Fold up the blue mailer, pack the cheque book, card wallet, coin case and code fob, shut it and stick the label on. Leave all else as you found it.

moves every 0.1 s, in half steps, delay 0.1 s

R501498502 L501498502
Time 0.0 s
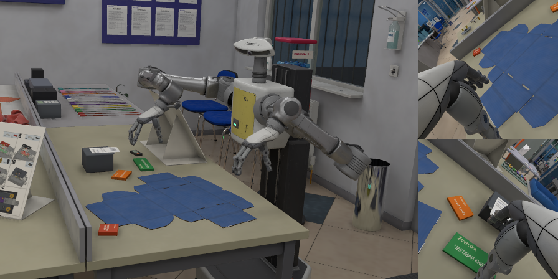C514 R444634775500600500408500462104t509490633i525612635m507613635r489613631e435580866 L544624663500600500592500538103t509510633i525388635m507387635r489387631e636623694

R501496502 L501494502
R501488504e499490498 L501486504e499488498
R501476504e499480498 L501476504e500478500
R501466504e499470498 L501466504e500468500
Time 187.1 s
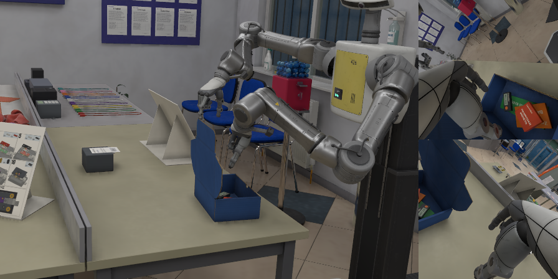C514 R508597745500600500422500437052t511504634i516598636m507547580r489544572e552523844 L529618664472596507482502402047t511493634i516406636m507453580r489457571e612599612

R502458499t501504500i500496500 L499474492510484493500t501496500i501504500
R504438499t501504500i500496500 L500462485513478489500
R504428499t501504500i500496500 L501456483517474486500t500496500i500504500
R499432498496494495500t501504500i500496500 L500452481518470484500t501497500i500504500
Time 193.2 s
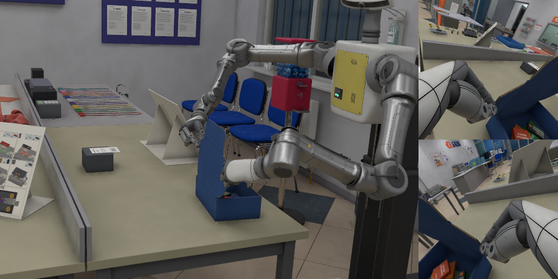C514 R498619713536558427410500456000t517542634i519552634m507547575r489544567e538542824 L525619624490558581599500512000t517459634i519447635m507453574r489456565e636612611

R535498491i501494498 L522498529i501503499
R532496483t501508498 L515496535
R528494476 L510494537t501496499
R525494473t501508498i501494497 L505494536
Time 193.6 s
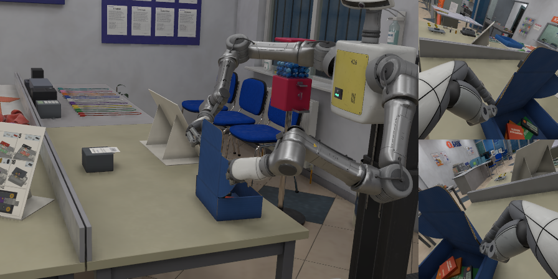C514 R504619711536558427410500455000t517543634i519551634m507547576r489544567e537537822 L529619629490558581599500512000t517459633i520448635m507453574r489456565e641614613

R522494472t501509498 L501492535t501493498i500505497
R519494469t501509498 L499492536i500506497m500500501r500500501
R516494470t501510497i500495498 L497494537t501491498i500504499m500500502r500500502
R515496468t501511497i501493498 L493496536t502490498i501505499
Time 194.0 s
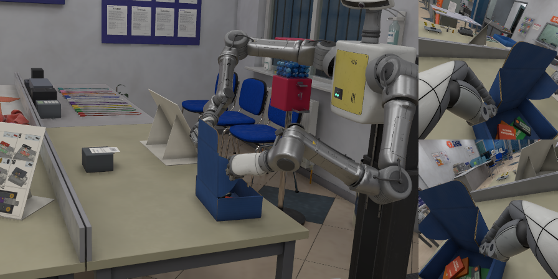C514 R508618704537557427411500455000t517541635i519553635m507547576r489544567e535533816 L528618636490558581599500512000t517459634i519448634m507453574r489456566e641616615

R512496467t501513496i501492497 L490498535t502489497i501507497m500500501r500500501
R510498467t502513495i502490496 L490498533t502488496i501509496
R506498479t501514495i502489496m500500499 L495498523t503487496i502510496m500500499r500500499
R502500512t501515495i502487495r500500499 L508500493t501485495i502512495
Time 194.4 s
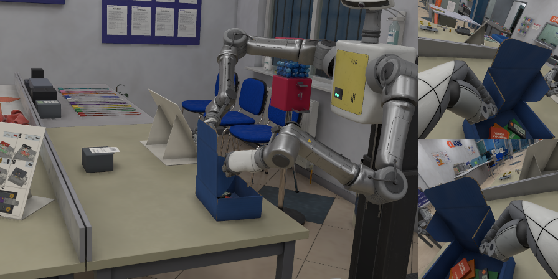C514 R510618698537557427411500455000t517543635i518554635m507547576r489544567e533531808 L526618643491558581599500512000t517458634i518447635m507453576r489456567e640618618

R496500541t501516494i502486494 L520502464t501484495i502513495
R492502555t501511497i501491497m500500498r500500498 L523502453t502483494i502515494
R488502554t501505498i501498499m500500497r500501497 L520500450t502489496i502509496m500500497r500499497
R480500550t501504498i501498499r500500498 L511500448t501497499i501502499
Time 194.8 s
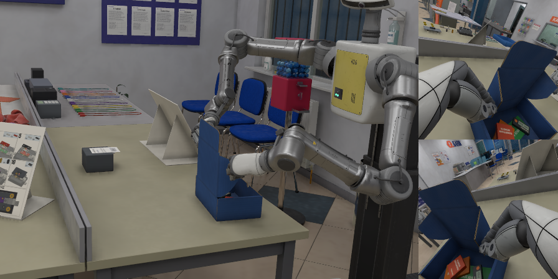C514 R509618706536558427411500455000t517542635i518554635m507547574r489545566e534532814 L530618636490558581599500512000t517457634i518446635m507453575r489456566e642617615

R475500546i501498499m500500499 L502500449t501497499m500500497
R476498537r500500501 L499500456t500497499m500499499
R482498529m500500501r500500501 L500498468i500503499m500499500r500500501
R492498515 L501496485m500500501
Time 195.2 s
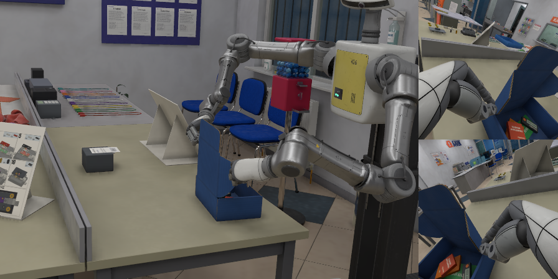C514 R503618715537558427411500455000t517542634i519555635m507547573r489545565e538537825 L530619625491557581599500511000t517458634i519445635m507453572r489455564e642613611

hold
L503498501m500500501
Li501503499m500500501r500501501
R503498501 Lt501497499
Rt501503499i500498499
L501496504
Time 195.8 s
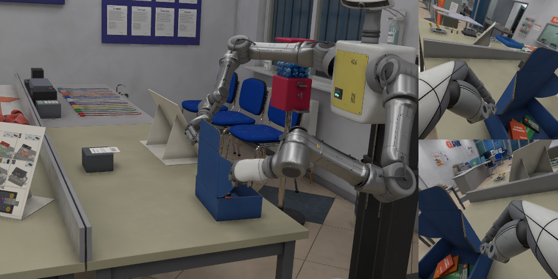C514 R503618716537558427411500455000t517542634i519555635m507547573r489545565e539538827 L530618624491558581599500512000t517458634i519445635m507453573r489456565e642613610

Li500502499
hold
hold
R495498491498490501500t500502499i500498500 L492498502502508499500t500499499i500502500
R486500483498480501500t499494500i499508502m500500502r500499502 L482500504503518501500t499507500i499492502m500500502r500500502
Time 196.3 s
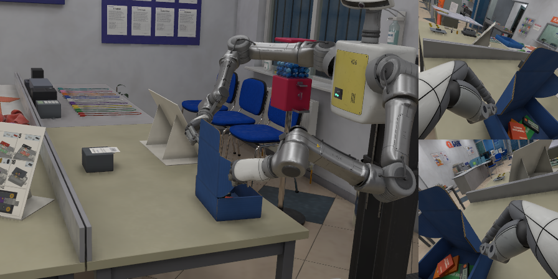C514 R503618716537558427411500455000t517542634i518555635m507547573r489545565e539538827 L530618624491558581599500512000t517458634i519445635m507453573r489456565e642613610

R472502486497472499500t497482501i498521502m500500505r500499505 L475502506503526501500t497519501i498479502m500500505r500501504
R466502486497468499500t496476500i498528500m500500506r500499506 L468502506501530502500t496524500i498474500m500500506r500501506
R468502485496466499500m500500505 L466500507501532502500i498478499m500500505
R473498475494464500500 L467500509503532501500t499509499i499488498r500500502
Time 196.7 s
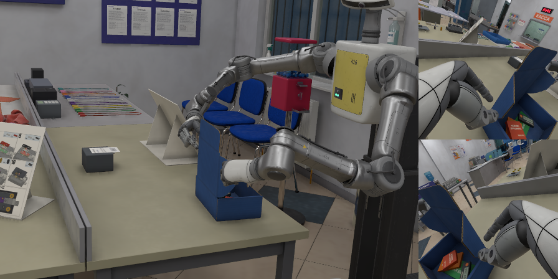C514 R499619713549557434419500441009t515532634i517568637m507547577r489544568e542562827 L526619625502556583600501497009t515469634i517433638m507453577r489456568e630607609

R478498469496462501500t500497500 L467500515503534501500
R488498464496464501500i500500499 L470498524501534502500
R511498456498474501500i500499500 L484496543500526500500
R531498454500486500500t500501500i500499500 L497498558500514500500
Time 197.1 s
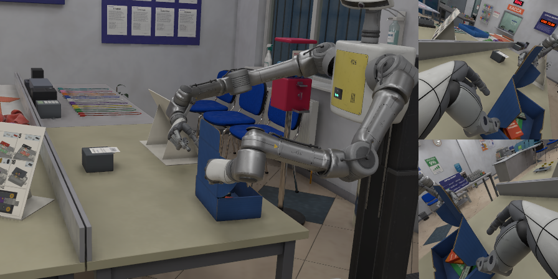C514 R493619707567555449441497419032t513518634i516584636m507547580r489544571e539572808 L518619628525554580595502469031t513482634i516416636m507453580r489457571e611597611

R536496463502500499500i500499500e495496485 L507496554500500500500t500499501i500501500
R531494473501512497500 L510496543499488498500
R526496477501524497500 L509498535501476496500
R524500477501530497500t500501500 L507500534501470497500
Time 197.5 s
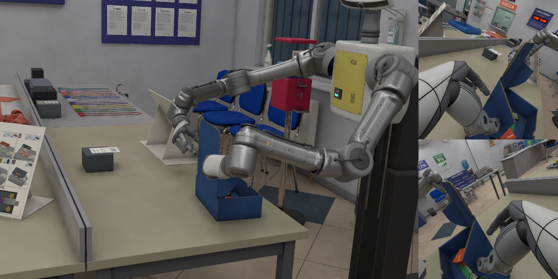C514 R499619698568554451443499418030t513518634i516583635m507547580r489544571e538572805 L518619639527554579594501466031t513482634i516417636m507453580r489457571e612601614

R525500481499528503500 L509500533501472504500t500498500
R526500483495522510500 L510500532499478511500
R530502495490512520500 L521502525494486521500
R533504506488504529500t500502500 L529504518491496530500t500498499
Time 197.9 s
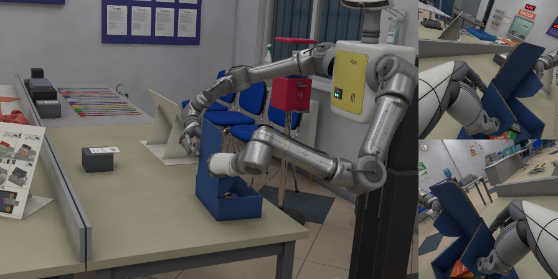C514 R504620693557555439428496431031t513518634i516583635m507547580r489544571e539568813 L519620646510555583599504485030t513482635i516417636m507453580r489457571e624611616

R535508510488502535500 L532508515490500535500
R535510510488500535500 L531512513491500537500
R533514510488500535500 L531514511491500537500
R530516509488500535500 L531516511488500535500
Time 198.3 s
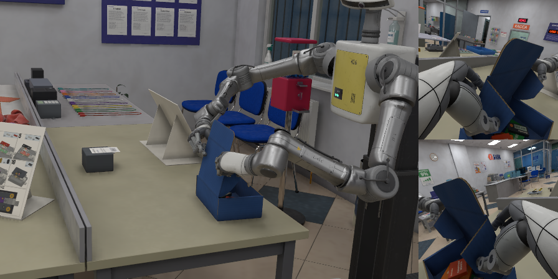C514 R510621694541561433431473433030t513519634i516583635m507547580r489544571e542569820 L524621648494562579595527487029t513481634i516417636m507453580r489457571e635618620

R532520507488500535500 L528520510488500535500
R530522507488500535500i500498500 L526522510490502535500i500503499e535528537
R529524505488500535500 L526524510490502535500
R528524503488500535500e587632514 L525526511488500535500
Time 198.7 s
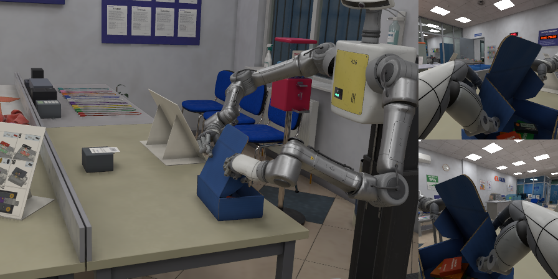C514 R515625696524564427441450437030t513519634i516584635m507547580r489544571e547576825 L530625650477564573585550483030t513481634i516416636m507453580r489457571e645625627

R527526504488500535500i500497500e616662501 L524526509488500535500t500497500i501504500
R523528507488500535500 L521526508490502535500t500493500i501508500m500500498r500500498
R519524507490500528500 L516524505491502530500t500493500m500500496r500500497
R514520504492502521500 L512520505493500523500t500493499r500500497
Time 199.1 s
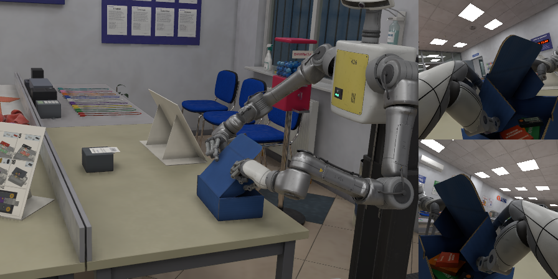C514 R518630697510562422455433441030t513519634i516584635m507547580r489544571e567604826 L533630651462563568571567479030t513481634i516416635m507453580r489457571e652629634

R507512502495502512500i501497500 L508512504495500512500t500494499i501507499m500500497r500500497
R503504501497500505500 Lt500495499m500500497r500500497
R503500501 Lt499498500i500505500m500500497r500500497
Lt499500500i500503500m500500497r500499498
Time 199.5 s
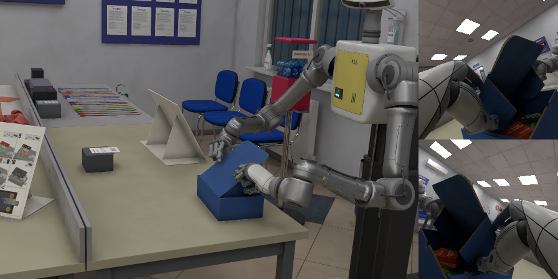C514 R520633698500559419465425444030t513518634i516583636m507547580r489544571e577614823 L535633652453560565561575475025t514477634i517418635m507453575r489457567e654631637

Lt499500500i500502500m500500499
Lt499500500m500500501r500499501
Lt499500500i500501500m500500502r500500502
R501498502 Lt500501500m500500503
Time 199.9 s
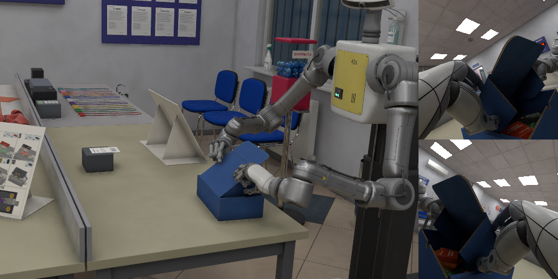C514 R520633698501559419465425444030t513518634i517583636m507547580r489544571e578614823 L535633652454560566561575475026t514478634i517418636m507453574r489456565e654631637

R499498511i500497499 L506498498501500502500i500501500r500501502
R497498518t501502499 L511500494499500504500m500500502r500500502
R499496515 L513504494497500505500m500500502r500500502
R500496506 L511508494499500504500
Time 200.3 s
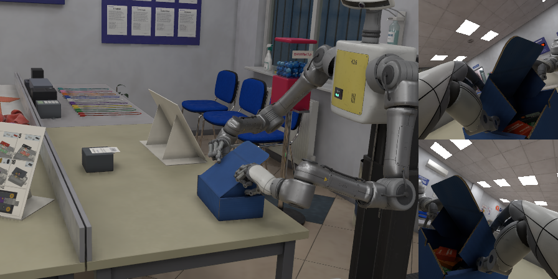C514 R519633700501559419465425444029t513519634i516582635m507547580r489544571e578614824 L536633651452559565560576475028t514479634i516416636m507453576r489456568e655631637

R501496502t500502500 L507514496t500501500
R499494504t500499501i500501501 L504520499m500500501r500500501
R500482519498504501500i500502501 L503522501t499501500i500507499
R500472532497510503500 L501522502t499500500i501513498m500500499r500500499
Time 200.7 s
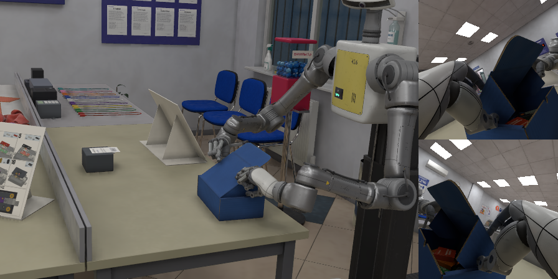C514 R519632701500559419465425445028t514520634i517581635m507547580r489544571e579614825 L538635650452558565559577475024t515473633i516413636m507453578r489456569e656631638

R506468525496518506500e480452557 L499518503t498503501i501514498m500500497r500500497
R517466513494522506500e429396567 L497514503500500500500t498506502i501511499
R521466514490524509500e417378556 Lt497508502m500500497r500500497
R521466520490530509500e452416534 Lt496510502i500506500m500500497r500499497
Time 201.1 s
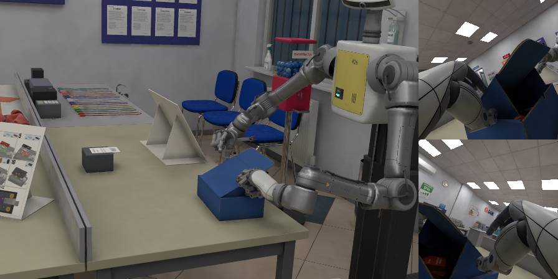C514 R521625706486555418461421453029t513519634i517582636m507547580r489544571e572602836 L538637650452559565559577475015t516466632i517417635m507453576r489456567e656631638

R528460516490532509500e488466521 Lt496512502i500504500
R530460514491534511500e508498512 Lt496512502m500500499r500499500
R527462512491532511500e518516505 Lt497513502i500503500m500500501r500500502
R521466512492528509500 Lt497513502m500500502r500501503
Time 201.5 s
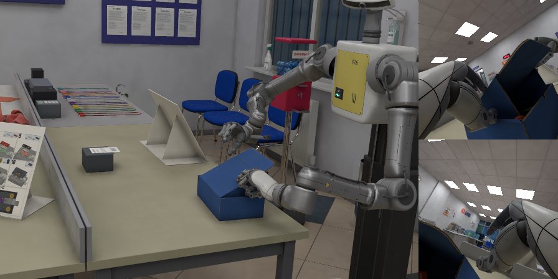C514 R526616710462547420458415469029t513519634i517582636m507547580r489544571e567591842 L538637650452558565559577475015t516466632i517417635m507453573r489455565e656631638

R515476508494520506500 Lt497513502m500500503
R507488502 Li500503500m500500503r500501502
R502496499 Li500502500
Lm500500502r500500502
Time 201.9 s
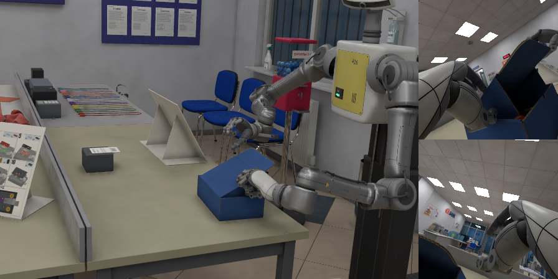C514 R528612712451543424458412477029t513519634i517582636m507547580r489544571e571594842 L538637650452558565559577475015t516466631i516416636m507453577r489456568e656631638

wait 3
R499500498
Lm500500501
hold
hold
R506490487t501503500i500497500 Lr500500501
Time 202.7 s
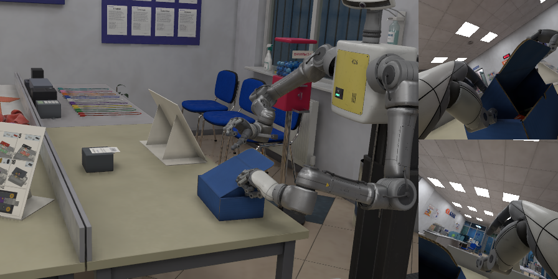C514 R528612712452543424458412477029t513519634i517582636m507547580r489544571e570594842 L538637650452558565559577475015t516466631i516416636m507453578r489456569e656631638

R514480477t501506500i500494500
R518476465
R521478455t501505500i500494500
R522484451t501504500i500494500
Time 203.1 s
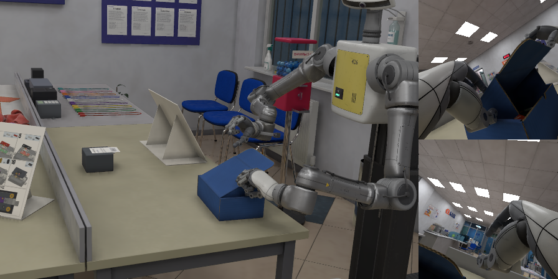C514 R530609708451543424458412477024t514523634i517578636m507547580r489544571e568595839 L538637650452558565559577475015t516466631i516416636m507453579r489456570e656631638

R521490449t501504500i500494500
R520494450t501504500i500494500
R520496450t501504500i500494500
R520496450t501504500i500494500
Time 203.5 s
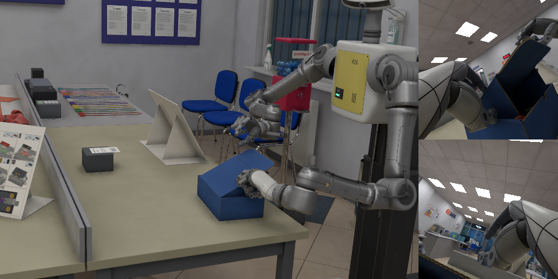C514 R534606698451543424458412477015t515528634i517572636m507547580r489544571e563599829 L538637650452558565559577475015t516466631i516416636m507453579r489456570e656631638

R520494450t500504500i500494500
R520494452t501504500i501493500
R520496452t501504500
R520496452t501505500
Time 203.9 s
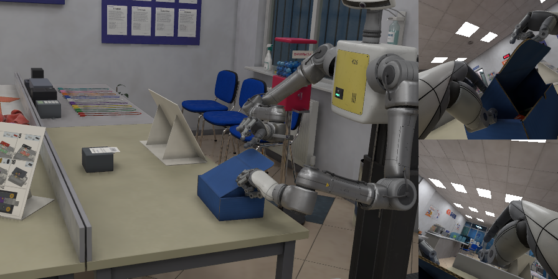C514 R538606686451543424458412477007t516532634i517564636m507547580r489544571e561603817 L538637650452558565559577475015t516466631i516416636m507453579r489456570e656631638

R518496452t501504500
R518496452t501504500
R520494452t500501500i500498499
R520494452t500505498i500494497m500500499r500500499
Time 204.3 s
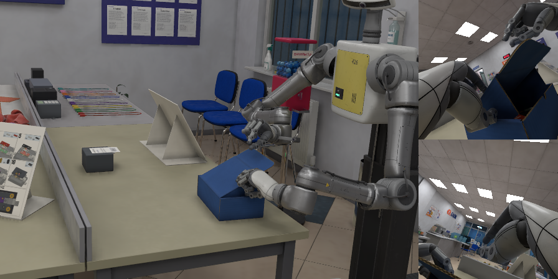C514 R543605674451543424458412477000t516538634i518560636m507547580r489544571e560606806 L538637650452558565559577475015t516466631i516416636m507453579r489456570e656631638

R519496454t500502500i499501500m499500500r499500500
R515498462r499500500
R512496471r500500501
R507496483i500501500r501500500
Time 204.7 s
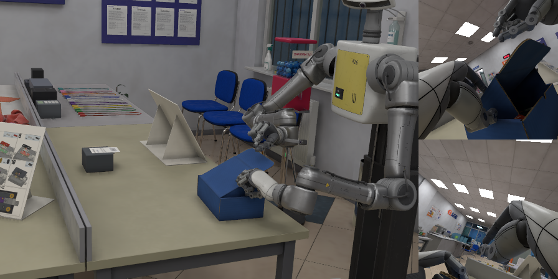C514 R547604664451543424458412477000t517541634i517559635m506547580r489544571e560609795 L538637650452558565559577475015t516466631i516416636m507453579r489456570e656631638

Rm501500500
hold
hold
hold
hold
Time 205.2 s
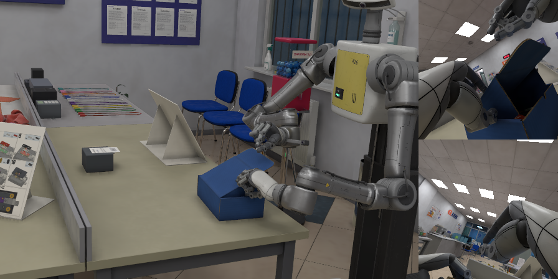C514 R548604662451543424458412477000t517540634i518560635m507547580r490544571e560609792 L538637650452558565559577475015t516466631i516416636m507453579r489456570e656631638

R499500504
hold
hold
hold
R510512505 L497508505496500499500
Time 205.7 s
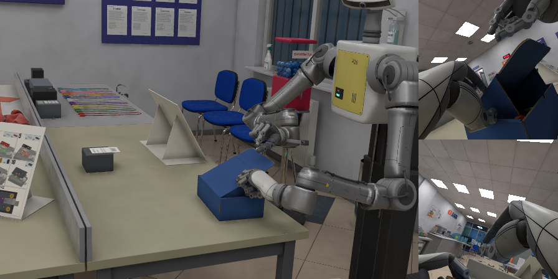C514 R547604662452543424458412477000t517540634i518560635m507547580r490544571e560609793 L538637650452558565559577475015t516466631i516416636m507453579r489456570e656631638

R520528508 L497508505493500498500
R528542510 L498508507489500497500
R533552512 L496506508486498496500
R534556514 L496508508486498494500
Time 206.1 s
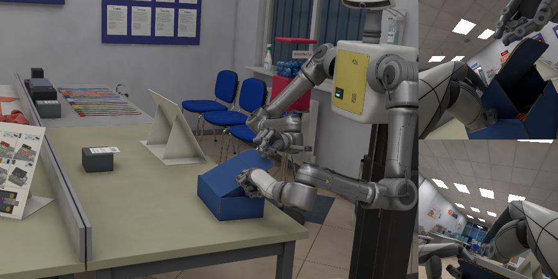C514 R551610663452543424458412477000t517540634i518560635m507547580r490544571e564613794 L538637650452562562560575471015t516466631i516416636m507453579r489456570e656631637

R531556513 L497508509483500493500
R526552510 L495508512476500491500
R520546508 L496508514470500491500
R517548507 L495508516465500490500t497517503i500499500m500500502r500501501
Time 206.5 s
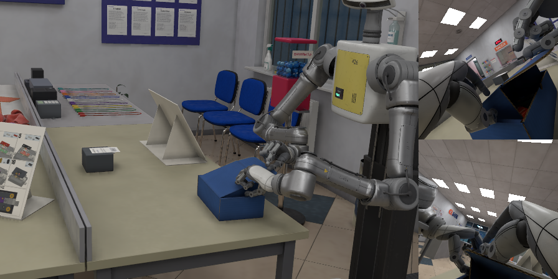C514 R558622666452543424458412477000t517543634i518560635m507547580r490544571e573619797 L537638651456575550564565460014t516466631i516418636m507453579r489456570e657630634

R514550506501500496500 L495508516465502488500t497520503
R513554506502500493500t499496501 L496508514467500488500t496522503m500500501
R512554505503500491500t499494501 L497510511469500489500t496524503
R507552502507500483500t499492502 L499510509476500491500t496525502
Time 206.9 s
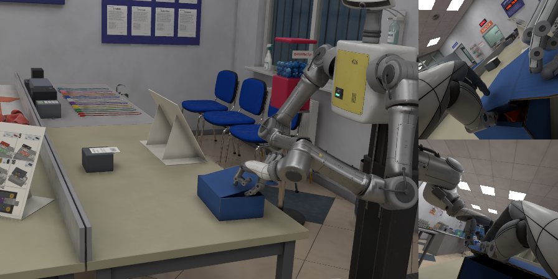C514 R561633667453545424455414476000t518547632i517561635m507547580r490544571e578623798 L536638653463588529569547445019t515470633i516417636m507453580r489457571e654628631

R498546501508500474500t498489503 L501512504484500495500t496526501e490502507
R491544497510500472500t498487504 L503512501488500495500t496526501
R488540495510500472500t497486504 L503512501490498495500t496527500
R484530495508500479500t498488503 L503512501497498497500t496527500
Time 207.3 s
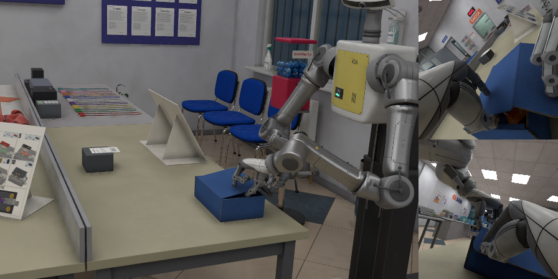C514 R561643667462557427441424472000t517543634i517561635m507547580r490544571e579623798 L536638653466593517570537439024t514476634i516417636m507453580r489457571e651628631

R479520494506500487500t499496501 L504512499506500500500t496526499
R481510493t501504499 L506512494520500504500t496525499
R486502494t501506499 L507512489532498509500
R492492496499500504500t501505499i499501501 L509514489537498511500
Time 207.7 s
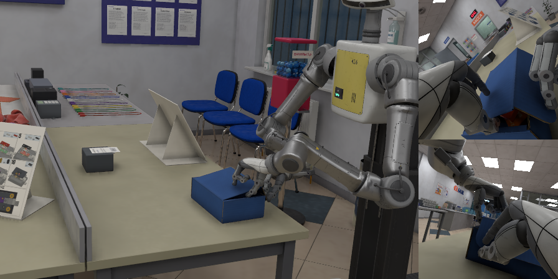C514 R558647666467562429435430469000t516537635i518559635m507547580r490544571e576621796 L536637653465591523569542441029t513481634i516417636m507453580r489457571e651627630

R496486499499500509500i499502501 L508518487540500512500
R497482499497502511500 L509520489540500512500t496524499
R497482499495502512500i499504501 L507522489540500512500e515514527
R496480499496500514500t500501500 L506524492542500512500
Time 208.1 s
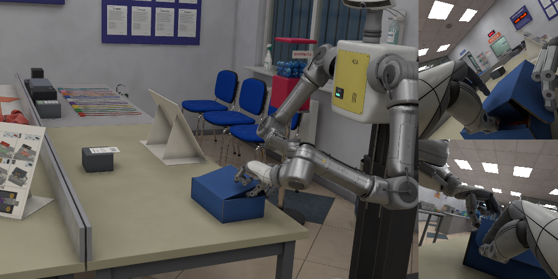C514 R558644666463559428439426471000t517540635i518557635m507547580r490544571e576621796 L537636651457578545565562455026t514478634i516417636m507453580r489457571e656628631

R495476497495500516500i499506502 L504524494541500510500
R492474496493500517500 L503524495537500511500
R491472497493500519500i499507502 L503524497533500512500t495529499
R486470496493500519500i499506501 L502524499528498510500
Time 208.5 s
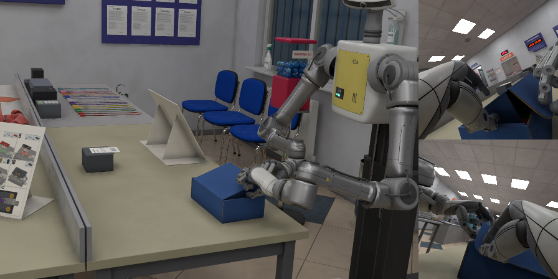C514 R557639665457551426448419474000t517540635i517560636m507547580r490544571e577622796 L538635649452560564559576473023t515474633i516417636m507453580r489457571e656630635

R482470495493500519500t500501499i499503500 L501524502523500507500
R475474495494500514500t500502499i500498499 L499524504516500505500t495530499
R471478495i500497499 L498522507509500503500t495530499
R471484495499502503500i501496499 L497522509505500503500t495530500
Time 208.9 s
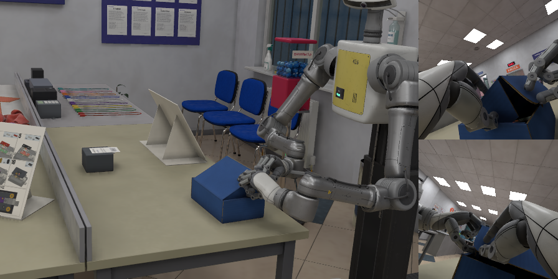C514 R554633664452544424458412476000t516539635i517563636m507547580r490544571e576622796 L538636648449549571556581484020t515472632i516417636m507453580r489457571e655631638

R475492495t501504499 Lt495529501
R482496497t501507498 Lt495528501i500504500
R487496500 Lt496527500
Rt502510497i499502501 L497520509503500501500t496526500i501506500
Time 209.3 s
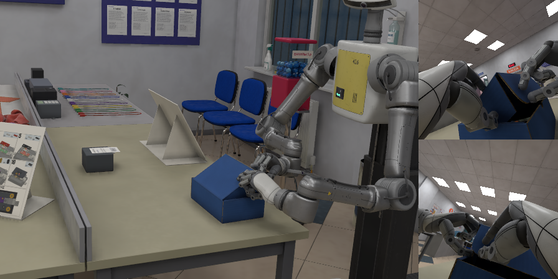C514 R551632663452543424458412477001t516535636i518558635m507547580r490544571e575620795 L538636648449548571556581484022t515471632i516414636m507453580r489457571e655631638

Rt502511497
Rt502512497 Lt496525501i501508499
R490500501500498500500t503513497i499503501 L495520512493498498500t496524501i501509499
R490502501500496500500t503514496 L494518514484496495500t496523501
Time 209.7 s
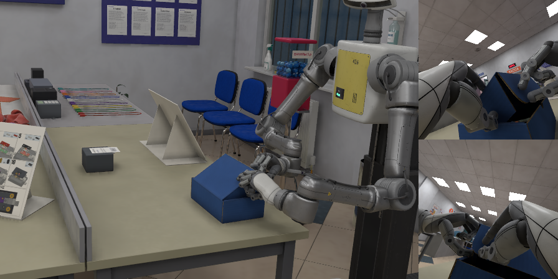C514 R551632663452543424458412477001t516536635i518559635m507547580r490544571e574620795 L538636648449548571556581485022t515471631i515413635m507453580r489457571e655631639

R490504501500494500500t502510497 L495518516476494491500t496522501i501509499
R490504501500492500500t500499500i498505501 L495518516473492488500i501508500
R491506499500492500500t499497501i498506502 L497518516471490488500
R491506499499492498500i498507502 L496518514469490489500
